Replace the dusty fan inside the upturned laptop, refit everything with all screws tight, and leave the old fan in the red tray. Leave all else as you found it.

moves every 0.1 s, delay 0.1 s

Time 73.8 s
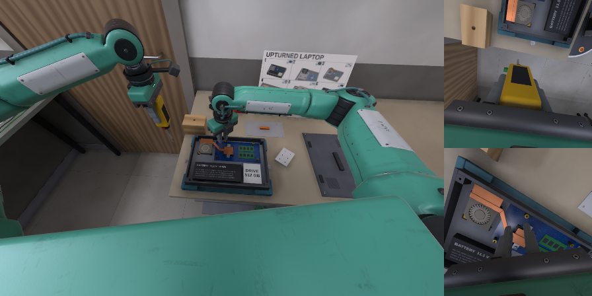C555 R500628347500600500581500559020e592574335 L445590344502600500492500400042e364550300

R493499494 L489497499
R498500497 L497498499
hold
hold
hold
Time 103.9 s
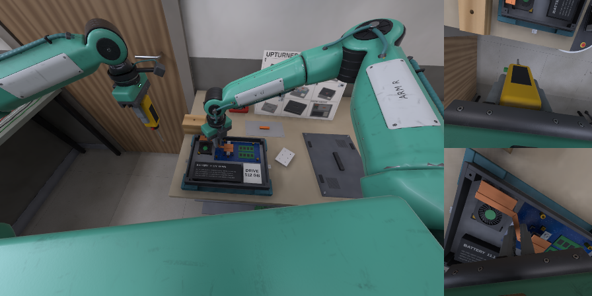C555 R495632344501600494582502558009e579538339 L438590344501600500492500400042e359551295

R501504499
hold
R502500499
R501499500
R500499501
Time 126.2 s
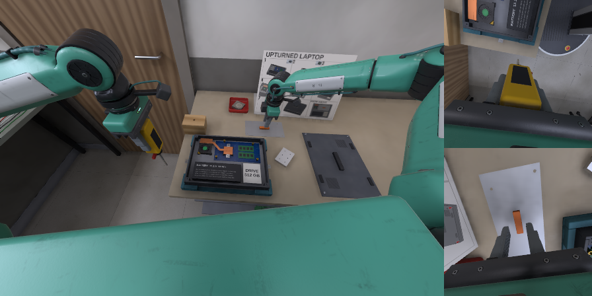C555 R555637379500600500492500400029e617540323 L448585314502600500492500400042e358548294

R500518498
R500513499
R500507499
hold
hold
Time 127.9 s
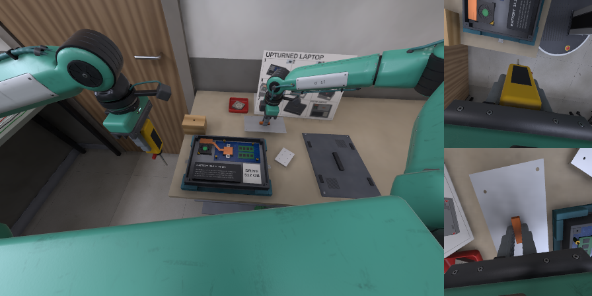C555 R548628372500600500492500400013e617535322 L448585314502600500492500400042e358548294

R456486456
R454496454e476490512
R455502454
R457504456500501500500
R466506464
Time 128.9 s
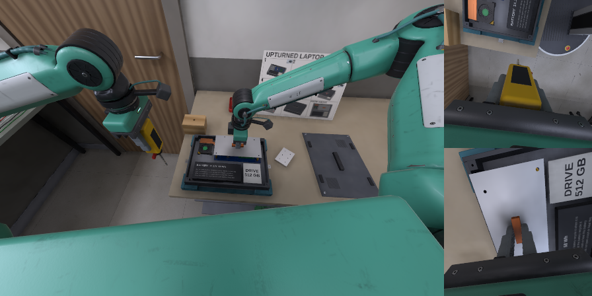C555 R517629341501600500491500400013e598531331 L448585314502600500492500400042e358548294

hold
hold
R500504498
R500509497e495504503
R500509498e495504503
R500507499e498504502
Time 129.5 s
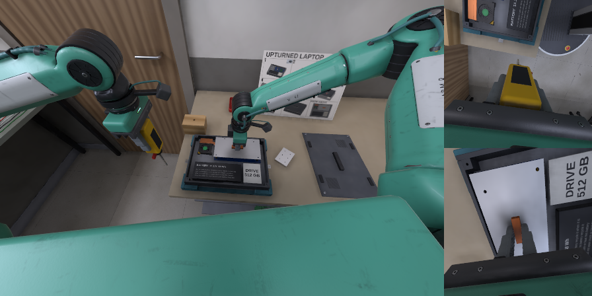C555 R517633340501600500491500400013e597532332 L448585314502600500492500400042e358548294

R500505499
R500503499
hold
hold
R500501499500500500515
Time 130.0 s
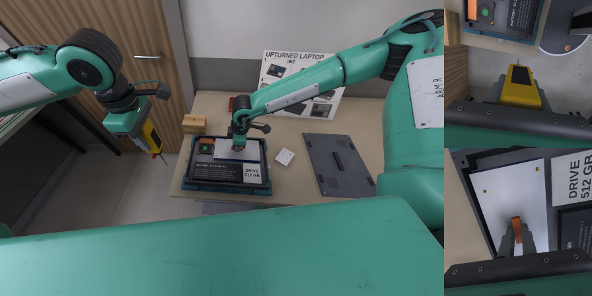C555 R517634340501600500491500400013e596533332 L448585314502600500492500400042e358548294

hold
hold
hold
R501499499
R501493499
R502487499
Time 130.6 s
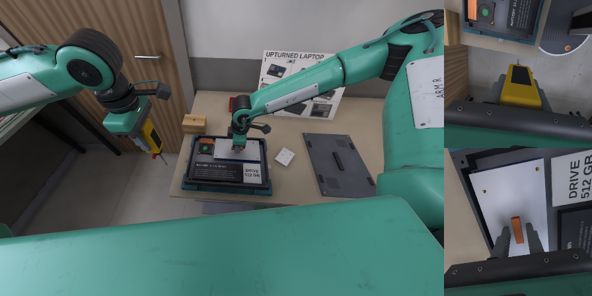C555 R517634340501600500491500400028e596533332 L448585314502600500492500400042e358548294

R509486498500504500500
R520488497500508500503
R537492496500515500500
R552496494500521500500
R561500493500524500500e559514466
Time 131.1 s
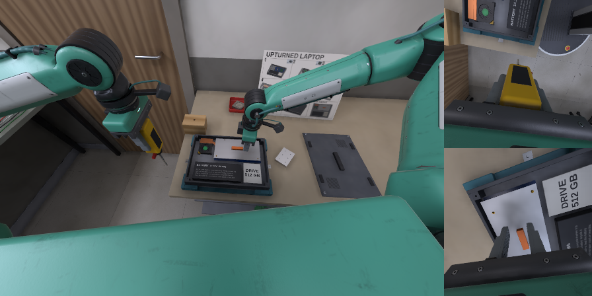C555 R529628339501600500474500404031e607530327 L449585314502600500492500400042e359548294

R564502493500525500500e564526458
R565503493500526500500e561528451
R564503493500525500500e552523447
R563504493500525500500e548525442
R563504493500526499500
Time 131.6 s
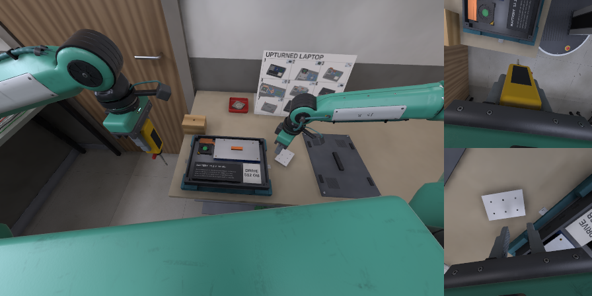C555 R567630335499600500428499430031e645545294 L448585314502600500492500400042e358548294

R564503493500526499500
R564503494500525499500
R564503494500525499500
R563503493500526499500
R562503494500525499500
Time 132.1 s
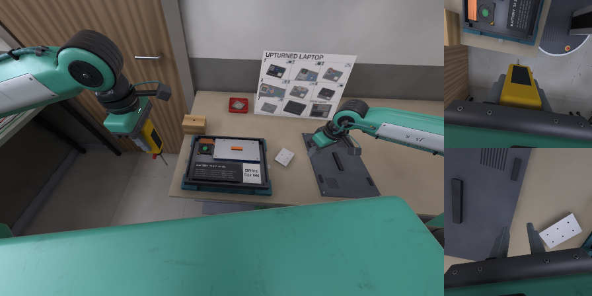C555 R602633331500600499404500474031e658555260 L448585314502600500492500400042e358549294

R559503494500524500500
R548502495500520500500e502511469
R535501496500514499500e501509480
R521500498501508499500
R510499499501505499500
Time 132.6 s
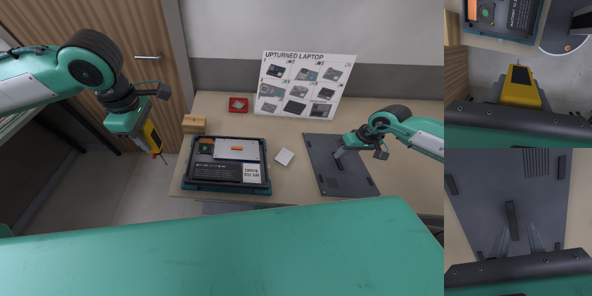C555 R625634328499600500400499506031e659560244 L448585314502600500492500400042e358549294

R503499499500502499500
hold
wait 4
R499498499
hold
hold
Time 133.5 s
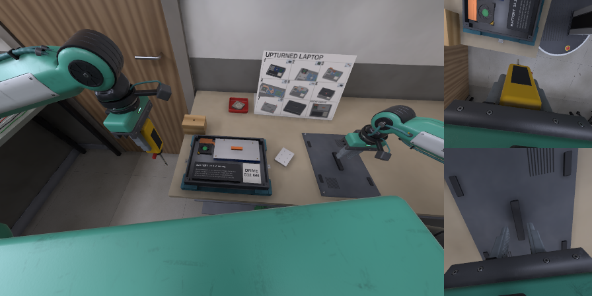C555 R626634328500600500400500508031e659560244 L448585314502600500492500400042e358549294

hold
R498504499
R498511499
R498516499
R499517499
R500512499
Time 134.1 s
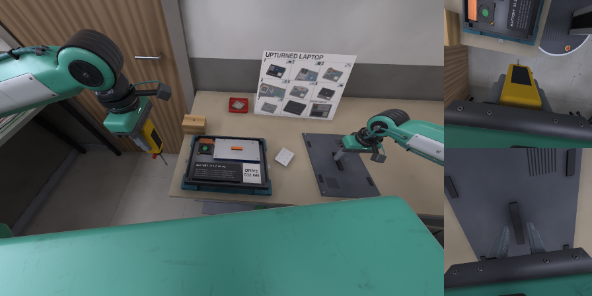C555 R626639328500600500400500508031e659559245 L448585314502600500492500400042e358549294

R500506499
R499502499
hold
hold
R499499499500500500469
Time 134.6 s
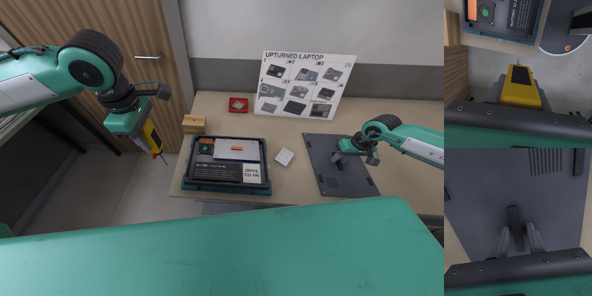C555 R626643328500600500400500508031e659559247 L448585314502600500492500400042e358549294

hold
hold
hold
hold
hold
R499490499
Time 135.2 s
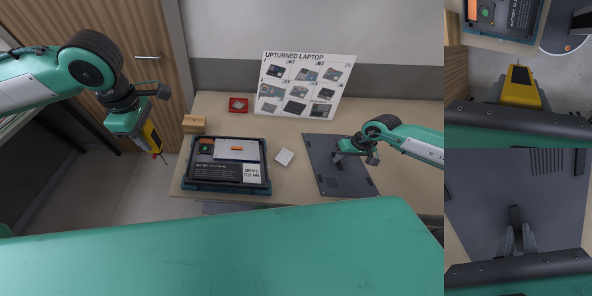C555 R626643328500600500400500508016e659559247 L448585314502600500492500400042e358549294

R496481499501499500500
R482471499501494500500
R466466498500488500500
R450471498499482500500
R439481499500477500500
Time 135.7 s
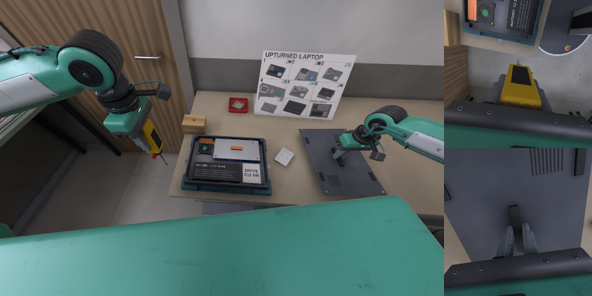C555 R618632328500600500400500498016e659559247 L448585314502600500492500400042e358549294

R433488499500475500500
R432492498500476500500
R432494498500476501500
R431496497500475501500e475485565
R431496497500475500500e468483569
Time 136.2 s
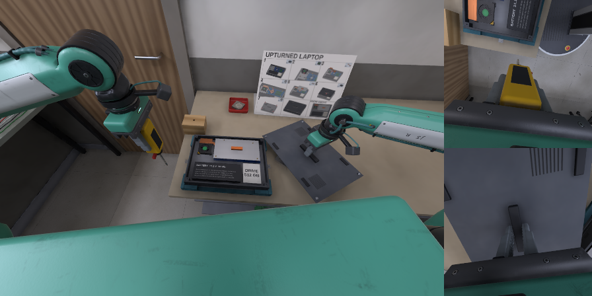C555 R579626328500600500413500450016e652550280 L448585314502600500492500400042e358549294

R432495498500475500500e460484569
R431496498499475501500e453487567
R432496498500475501500e448490562
R432495497500475501500e443491557
R432496497500476501500e438493552
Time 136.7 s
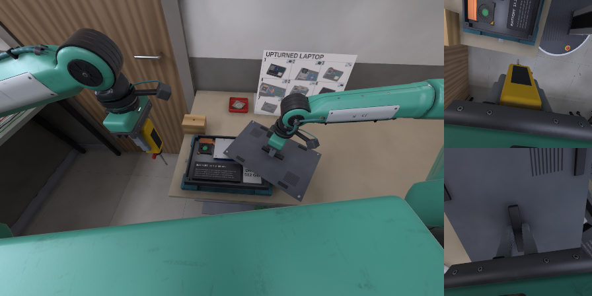C555 R543624328501600500447500415016e626543315 L448585314502600500492500400042e358548294

R432498498500476501500e435497546
R435499498500476501500e436499538
R448501498500481500500
R462503499501486501500
R478504499501492501500
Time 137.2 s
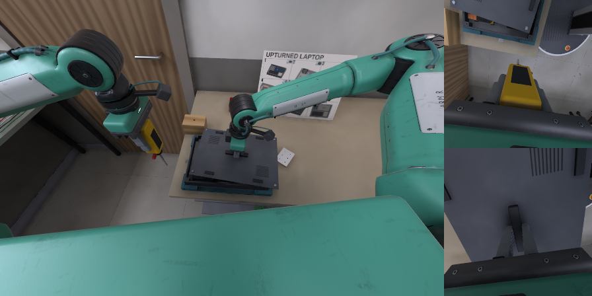C555 R510625327501600499486500401016e597542334 L449585314502600500492500400042e359548294

R490504499500497501500
hold
R500500500
hold
hold
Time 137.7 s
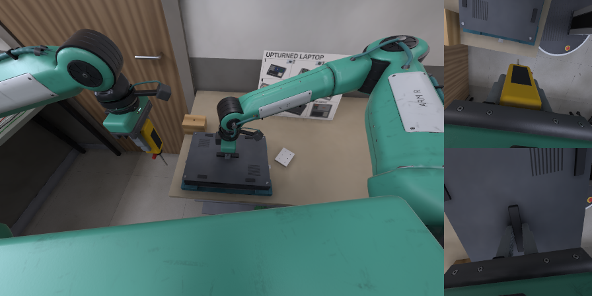C555 R506626327500600500491500400016e594544335 L448585314502600500492500400042e358548294

hold
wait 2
R502499499
hold
R502499499500499500500
R501498499
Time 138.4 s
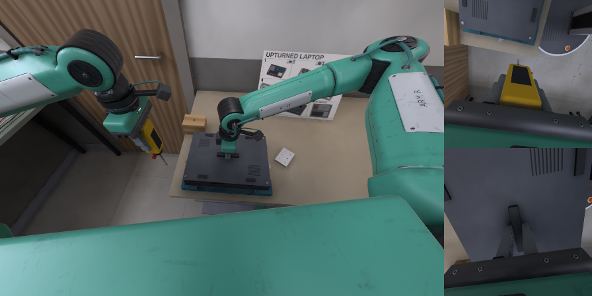C555 R506627327500600500491500400016e594544335 L448585314502600500492500400042e358548294

hold
hold
R500503499
R501506499
R502504499501501500500
R503501499
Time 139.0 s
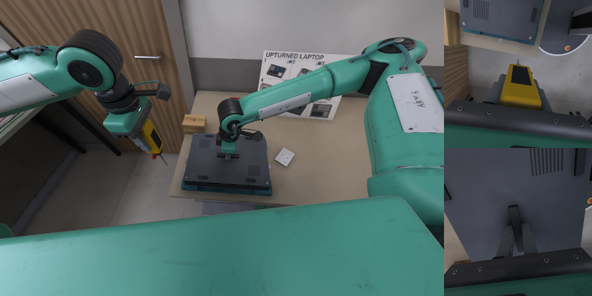C555 R506628328500600500491500400016e594545335 L448585314502600500492500400042e359548294

R501499499500500500500
R499499500
R498499500
R498499498
R500499496
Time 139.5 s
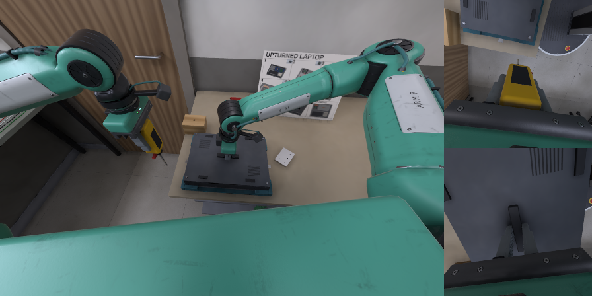C555 R506629328500600500491500400016e593545336 L448585314502600500492500400042e358548294

R502499496
R503499499
R503498501
R501498501
R499499501
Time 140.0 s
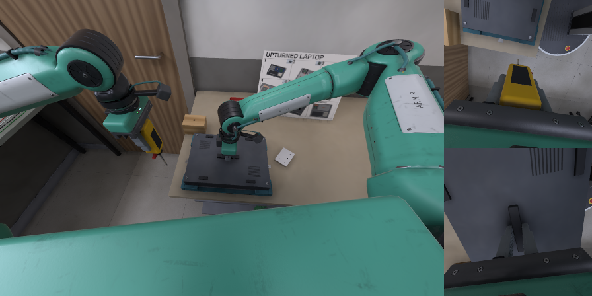C555 R506629327500600500491500400016e594545335 L448585314502600500492500400042e358548294

R498499500
R498499498
R500499496
R502499496
R504499497
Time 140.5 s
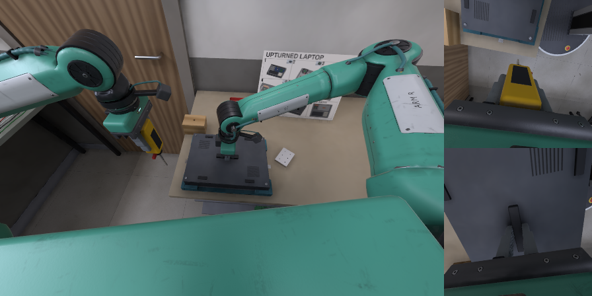C555 R506629327500600500491500400016e593546336 L449585314502600500492500400042e359548294

R504499498
R503498498
R501498499
R498499502
R495499505
